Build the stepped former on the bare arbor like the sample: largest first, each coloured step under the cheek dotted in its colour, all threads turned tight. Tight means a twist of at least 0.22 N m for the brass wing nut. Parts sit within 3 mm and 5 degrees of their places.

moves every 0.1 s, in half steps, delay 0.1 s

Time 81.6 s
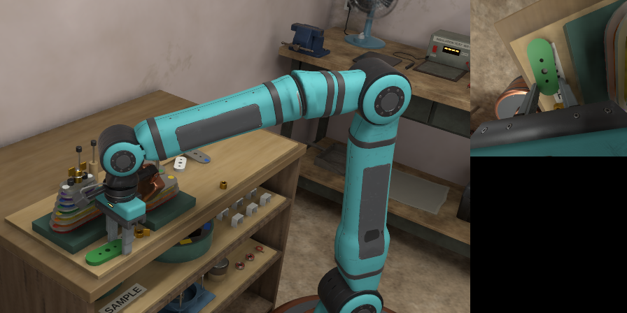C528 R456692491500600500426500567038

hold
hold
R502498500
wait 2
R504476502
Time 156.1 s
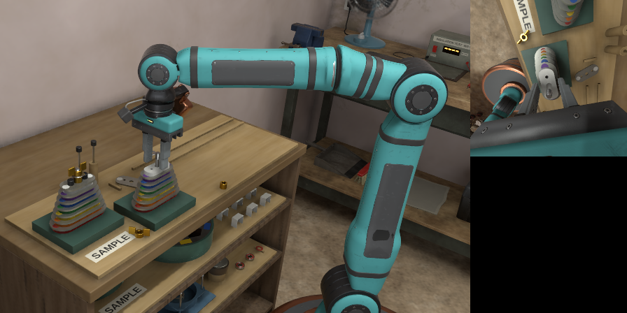C528 R469660531500600500418500557037

R478458539500448500500
R472492549500434500500
R469516554500428500478
R469544556500426500500
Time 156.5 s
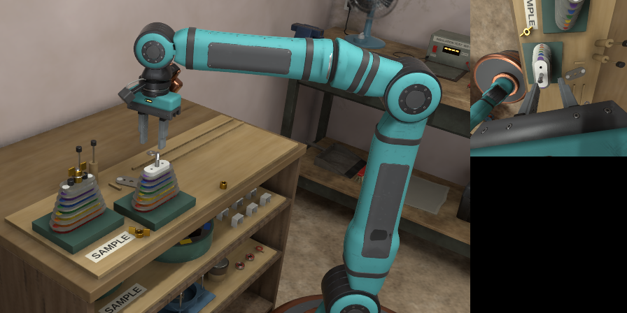C528 R466651536500600500407500536037

R469568556500426500500
R469586556500426502500
R469592556500426502500
R469594556500424502500
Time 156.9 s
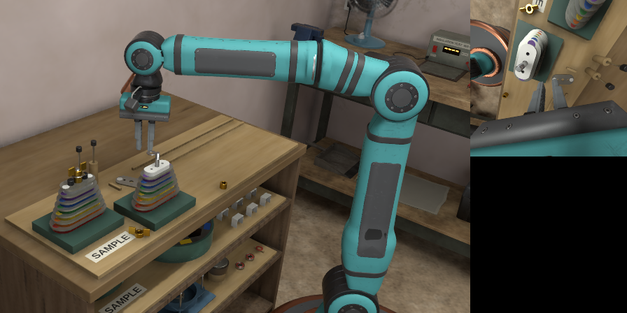C528 R460660545501600499400501495015

R469592556502426502500
R470586552502430502500
R474578545500438502500
R480562537500450500500
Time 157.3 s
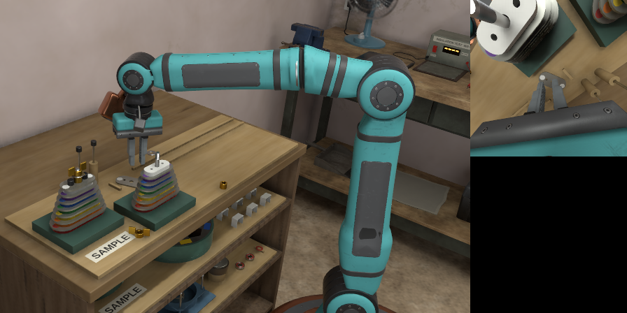C528 R455676554500600500411500455015

R485546527500462500500
R493526516
R498510508
hold
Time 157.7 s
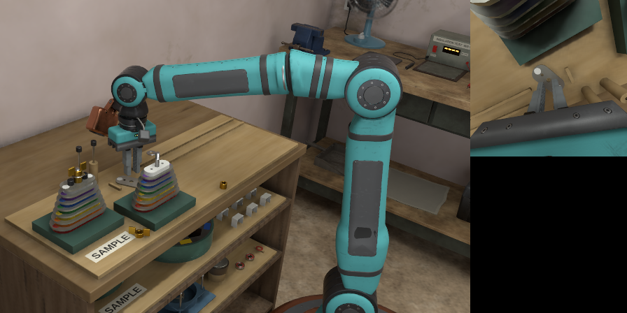C528 R452685559501600500424500435015

hold
hold
R502512500
R502528500
R502536500
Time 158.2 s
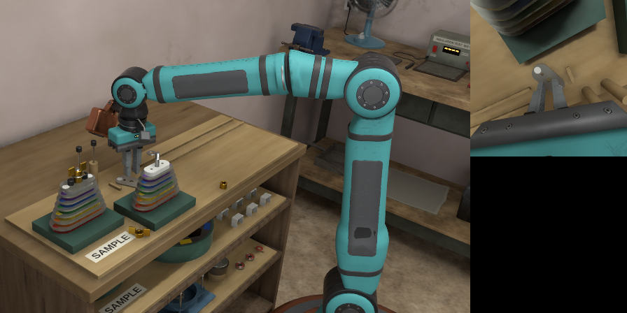C528 R452686559500600500425500434015

R502532500
R496520506
R490508510
R485502517
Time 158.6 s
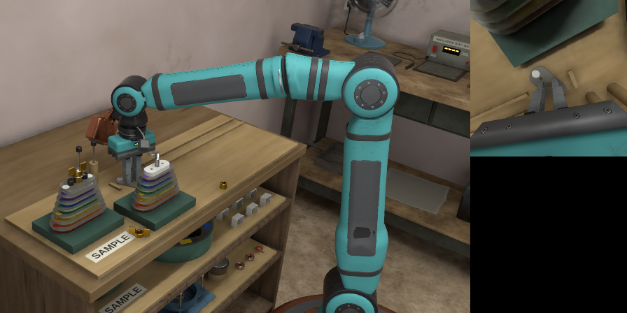C528 R451691559500600500425500434015

R483502519
R483502519
R485502519
hold
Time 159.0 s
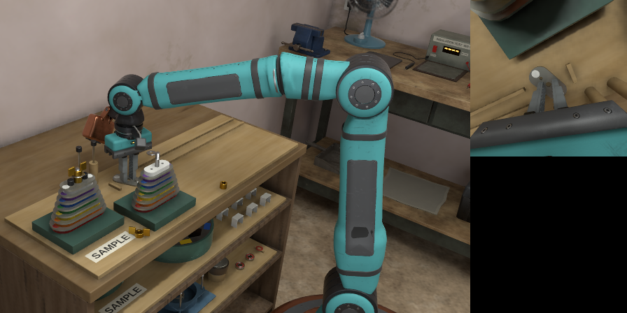C528 R449691562500600500425500434015

R496502508
hold
hold
R500482502500498500500
R500462502500494500534
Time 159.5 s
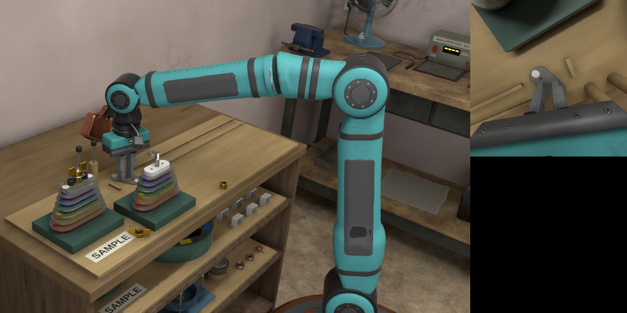C528 R447691563500600500425500434015

R496438502500480500500
R494428502500466502500
R490444502500448500500
R486468505500438500500
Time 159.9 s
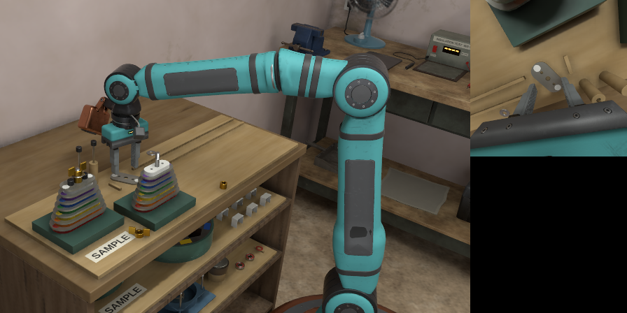C528 R446684564500600500431500428049

R486498505500434500500
R486518505500438500500
R490534504500450500500
R494538502500464500500
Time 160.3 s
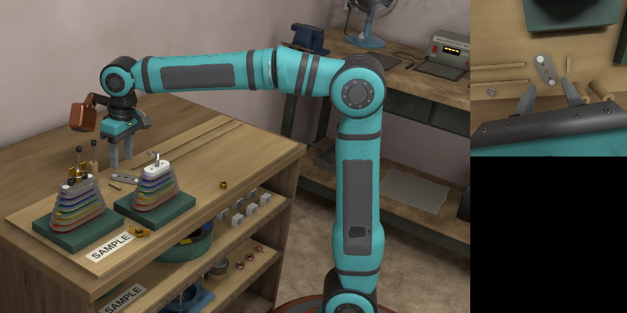C528 R444682564500600500460500408049

R498530502500478500500
hold
hold
hold
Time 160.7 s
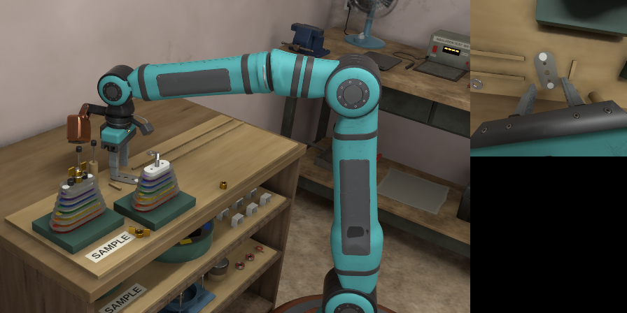C528 R443687565501600500476500403049

hold
R504510498
R504522496
R504528496
R504524498
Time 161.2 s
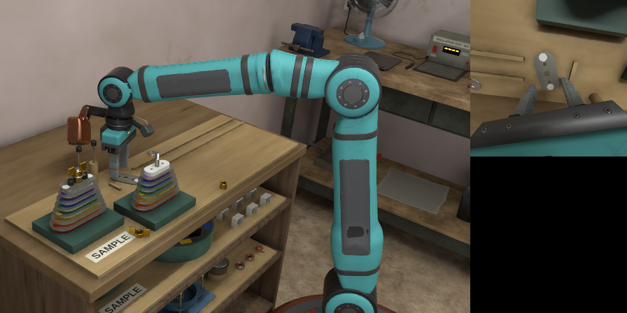C528 R443689564501600500476500403049

hold
hold
R502500500
R502498500500500502483
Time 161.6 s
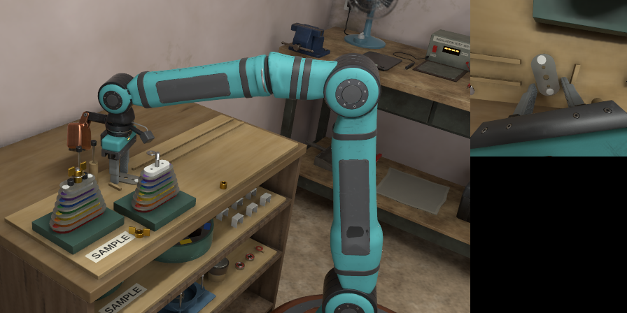C528 R443692564501600500476500403049

hold
hold
hold
hold
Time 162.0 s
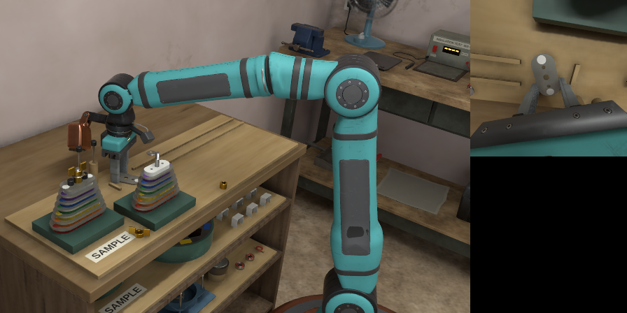C528 R443692564500600500476500403040

hold
R502478502
R504456500500502500500
R510428496500512500500
R517410487500526500500
R527408477500546500500
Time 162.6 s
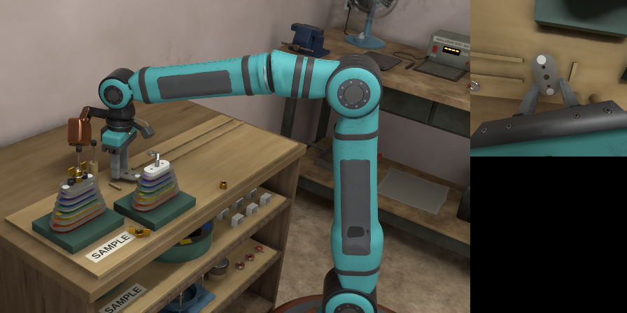C528 R443687564500600500474500403040

R534414468500560500500
R540422462500570500500
R542426460500574500500
R544426460500576500500
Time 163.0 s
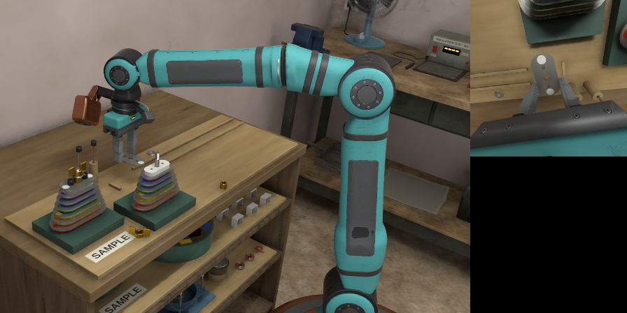C528 R448674560500600500447500415040

R544426462500576500500
R544426462500576500500
R544428462500576500500
R544428462498576500500
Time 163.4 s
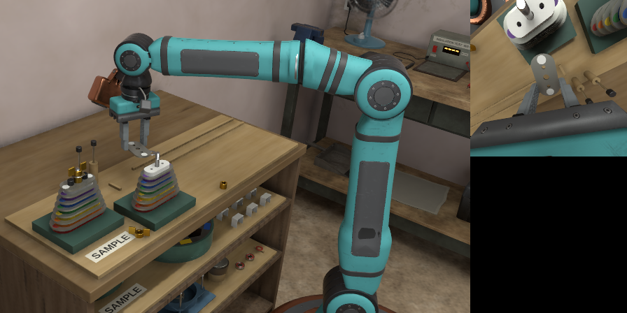C528 R454662553500600500417500444040

R544434462498576500500
R542452460500576500500
R544472460500576500500
R542488460500576498500
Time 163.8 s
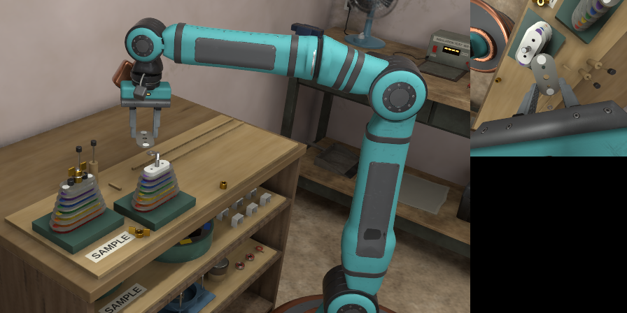C528 R461651547500600500401500484040

R544494462498576500500
R540496464500572500500
R538498468500566500500
R533498472500556500500
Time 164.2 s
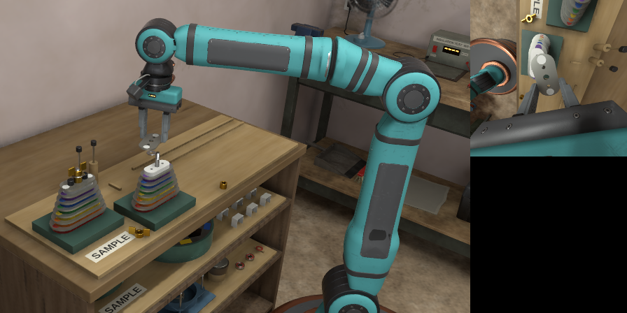C528 R467650541500600500404500527040

R527500477500546500500
R521506483500534500500
R515512487500522500500
R510510494498512500500
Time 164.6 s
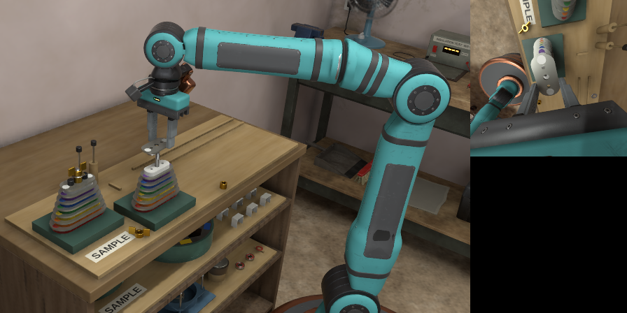C528 R472651537500600501415500553040

hold
hold
R502498500500500500500
hold
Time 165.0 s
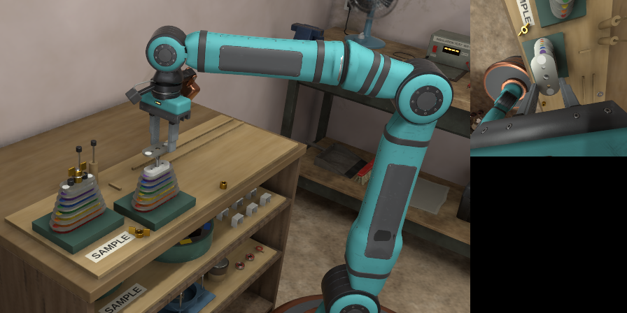C528 R473652536500600500418500557040

hold
R504502500
R504506500
R504510500
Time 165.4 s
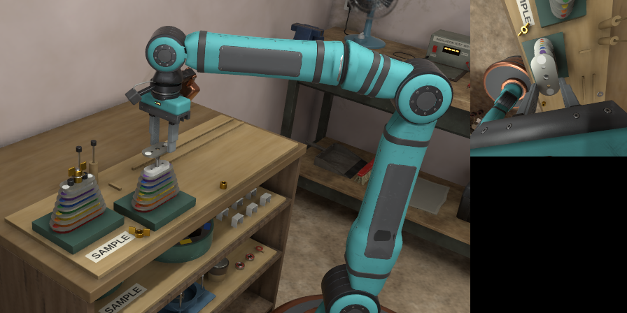C528 R473653536500600500418500557040

R502510500
hold
hold
hold
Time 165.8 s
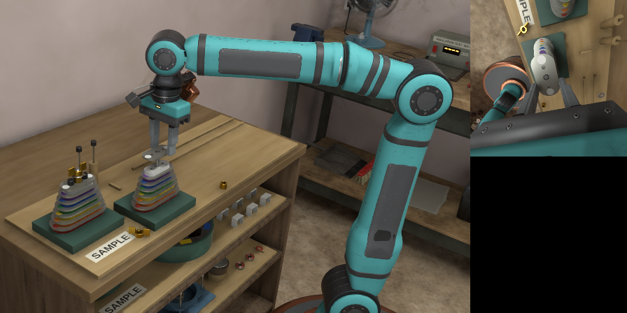C528 R473655536500600500418500557040

R504498500
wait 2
R504502502
R504508502
R502512502
R502514500
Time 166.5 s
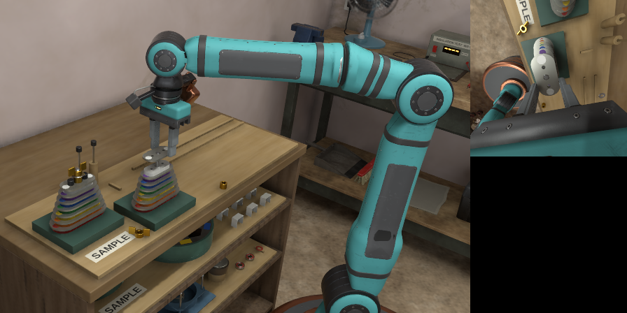C528 R473656536500600500418500557040

R502514500
R502514500
hold
hold
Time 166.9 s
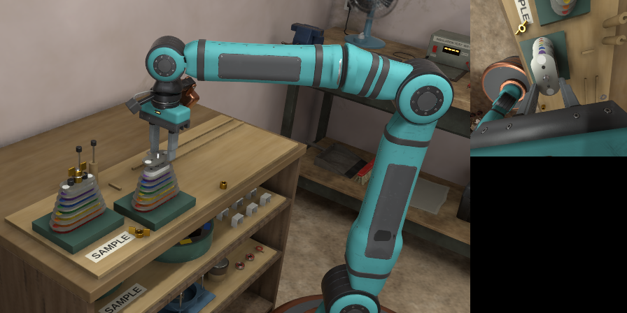C528 R473658536500600500418500557040

hold
hold
R504508500
R504516500
R502522500
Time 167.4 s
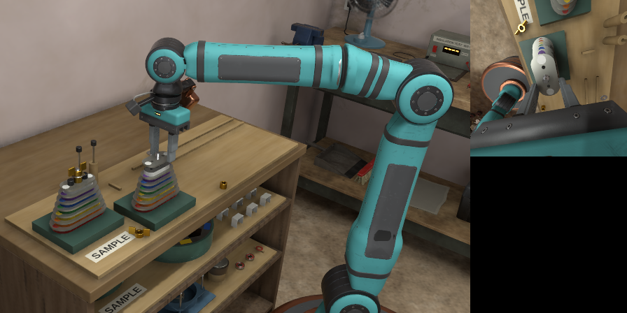C528 R473659536500600500418500557040

R502518500
R502514500
R502508500500500500510
R504502500500500500508
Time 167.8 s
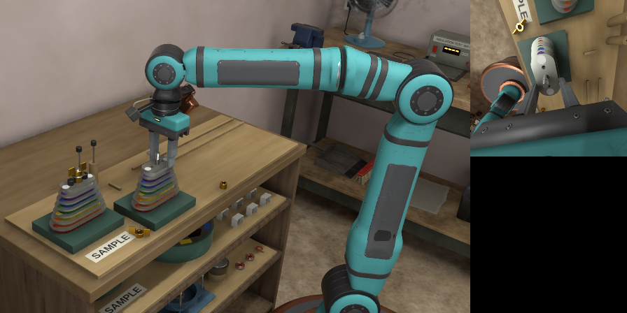C528 R473663536500600500418500557041

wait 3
R502498500
hold
hold
R502476500
R500452500
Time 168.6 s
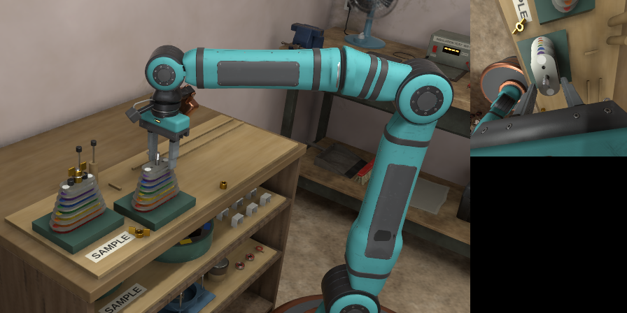C528 R473663536500600500418500557048

R484426507
R461416518500498500500
R420438536500496500500
R384470552500494500474
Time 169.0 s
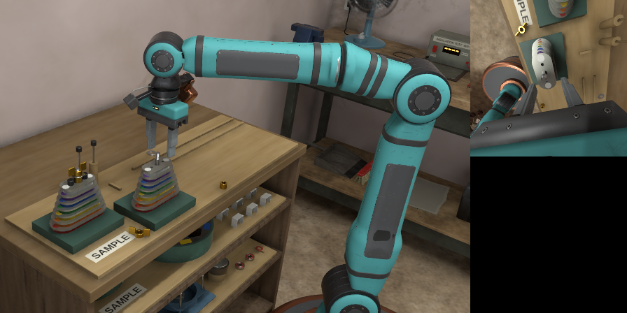C528 R471654537500600500418500557048

R359504561500494500500
R353522565500494500500
R359528563500494500500
R371528558500494502500
